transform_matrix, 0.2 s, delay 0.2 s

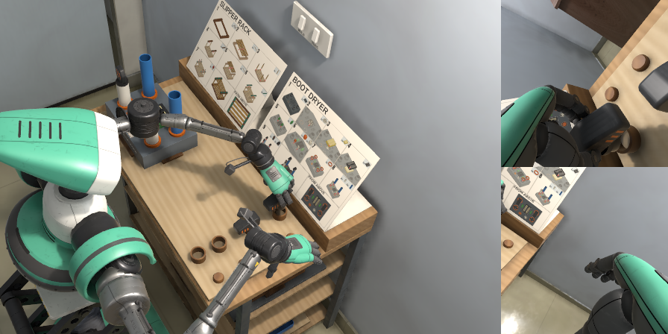R 431 -412 1105, 0 0 -100, 100 0 0, 96, tips 15 -12 123, 21 106 124, 4 106 125, -13 107 122, -28 104 102. L 638 -111 882, 34 0 -94, 0 100 0, 32, tips 15 -21 124, 24 -68 125, 6 -68 125, -10 -40 59, -21 -39 54. Base. Camera -104 -943 2378, 38 51 -77, 84 -54 5
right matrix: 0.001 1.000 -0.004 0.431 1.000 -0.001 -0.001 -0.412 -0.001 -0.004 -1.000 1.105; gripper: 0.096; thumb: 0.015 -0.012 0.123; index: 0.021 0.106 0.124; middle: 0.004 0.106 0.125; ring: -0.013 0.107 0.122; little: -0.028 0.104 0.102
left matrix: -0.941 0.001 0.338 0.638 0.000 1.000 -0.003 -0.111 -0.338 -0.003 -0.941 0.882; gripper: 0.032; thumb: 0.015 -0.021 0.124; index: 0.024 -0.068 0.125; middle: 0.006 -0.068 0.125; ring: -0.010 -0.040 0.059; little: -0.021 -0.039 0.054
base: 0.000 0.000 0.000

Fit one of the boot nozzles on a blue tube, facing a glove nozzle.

left matrix: -0.941 0.000 0.337 0.635 -0.001 1.000 -0.003 -0.069 -0.337 -0.004 -0.941 0.949; gripper: 0.017; thumb: 0.018 -0.049 0.116; index: 0.022 -0.054 0.121; middle: 0.006 -0.052 0.119; ring: -0.010 -0.041 0.058; little: -0.021 -0.041 0.052
